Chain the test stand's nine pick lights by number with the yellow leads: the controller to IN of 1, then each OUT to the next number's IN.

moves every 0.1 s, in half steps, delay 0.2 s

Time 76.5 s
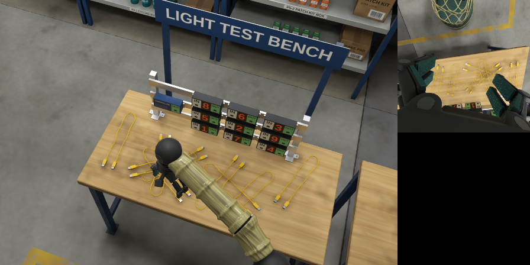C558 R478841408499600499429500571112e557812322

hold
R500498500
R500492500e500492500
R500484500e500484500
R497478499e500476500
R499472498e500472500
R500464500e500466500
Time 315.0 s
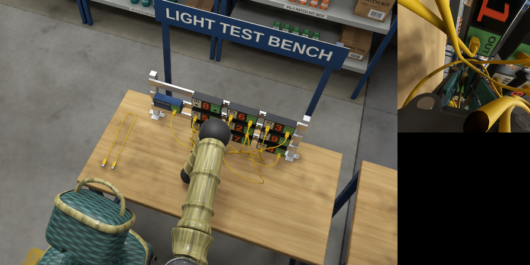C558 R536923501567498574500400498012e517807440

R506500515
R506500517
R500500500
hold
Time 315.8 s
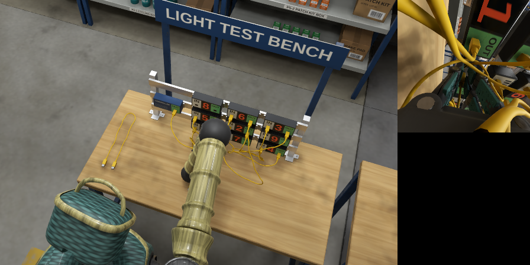C558 R536923502567498575500400498012e518807440

hold
R502498504
R502498508
R504500512
R506500515
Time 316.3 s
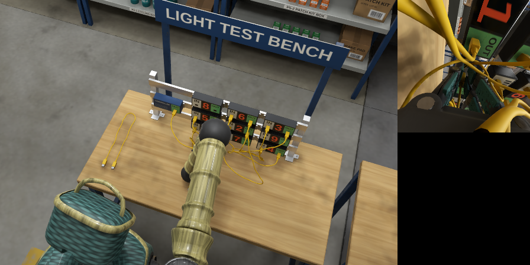C558 R536923502567498574500400498012e518807440

R507500519
R509498522
R510498524
R512498528
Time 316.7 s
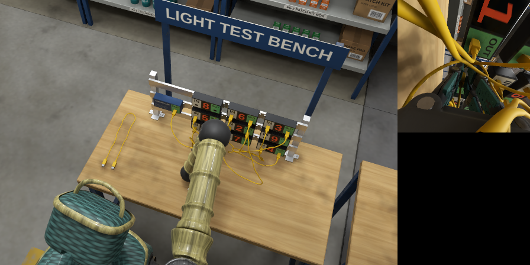C558 R536923503568498573499400498012e517808440

R514498531
hold
R514498527
R512498523
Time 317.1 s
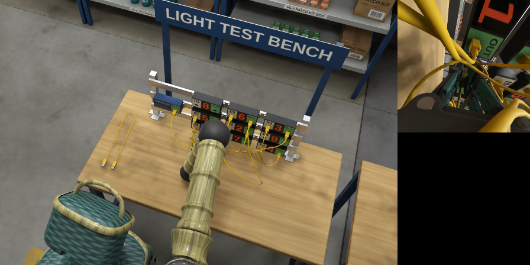C558 R536923503569498573499400498012e517808440

R509498518
R507498514
R506498511
R504498507
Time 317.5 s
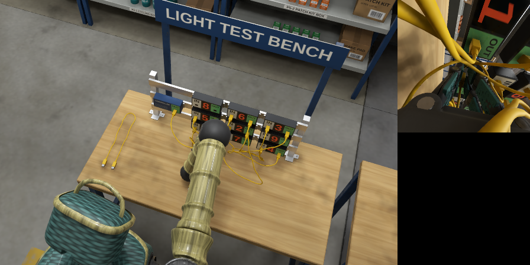C558 R536924503568498573499400498012e518808440

hold
hold
R500500500500500500500
hold
hold
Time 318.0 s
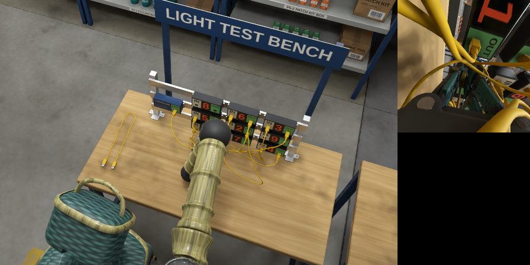C558 R536923503567498574500400498012e518807440

hold
R500500500500500500510
R501500502
R503498505
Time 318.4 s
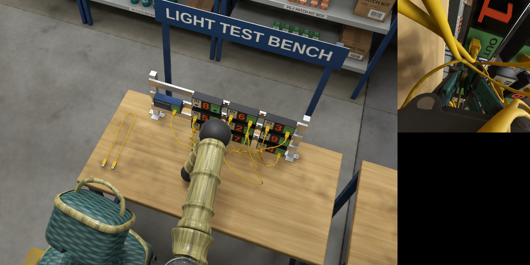C558 R536924503567498574499400498013e518807440

R502498504500498500500
hold
hold
R499498498
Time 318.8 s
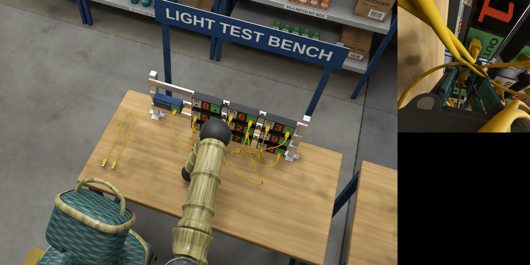C558 R537924503566498575500400498022e518807440

R500498496500492500500
R500500491500482500500
R502500490500480500500
R500500491500482500500
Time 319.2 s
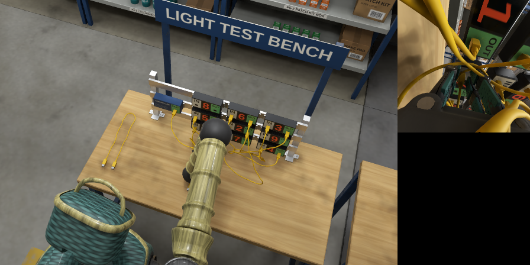C558 R536923502561498579500400498022e519806440

R499498494499488498500
R498500496499494498500
hold
R500498500500498500500
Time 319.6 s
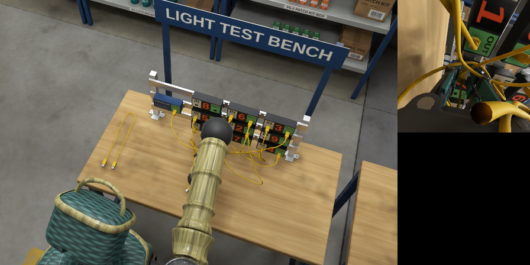C558 R536924501554499584500400499022e519805439

hold
hold
hold
R500500500502500499478
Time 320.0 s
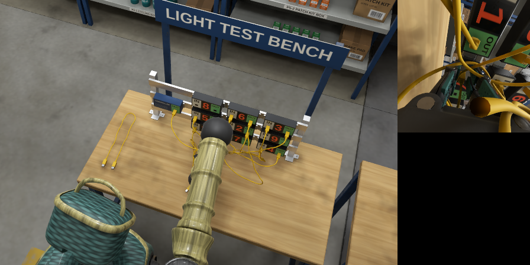C558 R537923501553499585500400499022e519805439

hold
hold
hold
hold
hold
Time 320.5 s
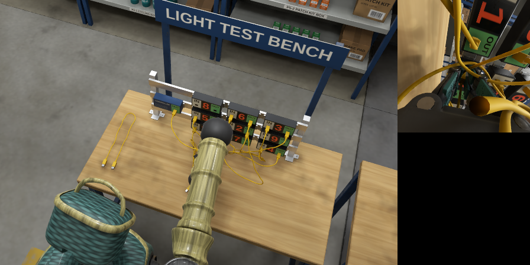C558 R537924501553498585499400498012e519805439

hold
hold
R500496500
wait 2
R499496503
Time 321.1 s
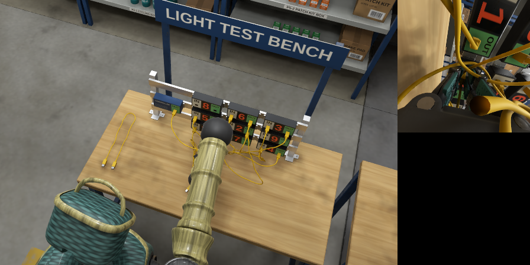C558 R537924501553499585500400499012e519805439

R501496506
R503496510
R505496513502500499500
R506496517
R508496520
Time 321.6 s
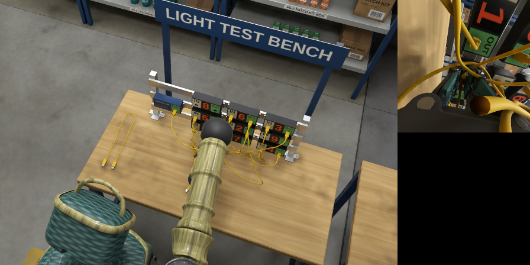C558 R536924501553499585500400499012e519805439

R510496524
R512496528
hold
R509496522
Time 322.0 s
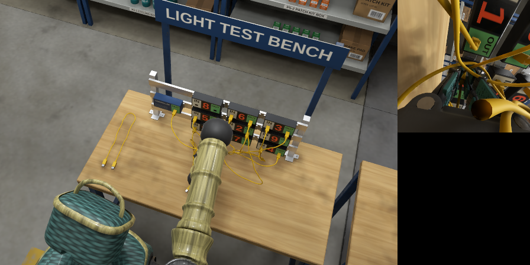C558 R537924501554499584500400499013e519805439

R505498513
R504498507
R501498502
R499498498
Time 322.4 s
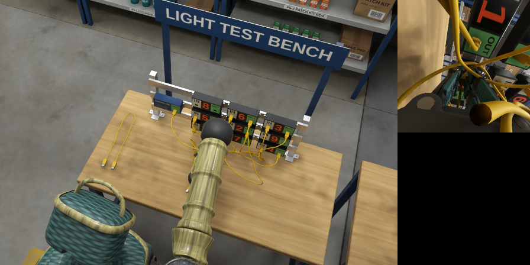C558 R537924502554499584500400499012e519805439

R498498496
hold
hold
hold
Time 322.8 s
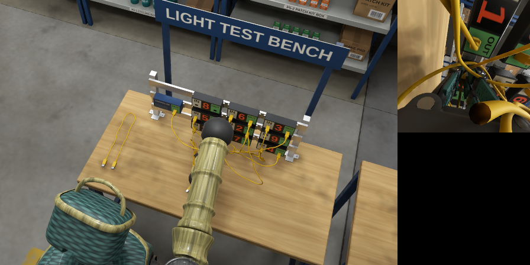C558 R537924502553499585500400499012e519805439

R498498496502500499526
hold
R496496497
hold
hold
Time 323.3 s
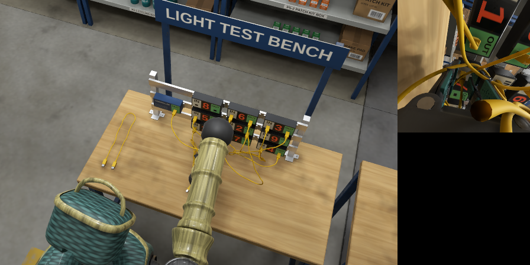C558 R537923501553498585500400498039e519805439

hold
R497500490
R491500473
R483498455e492498502
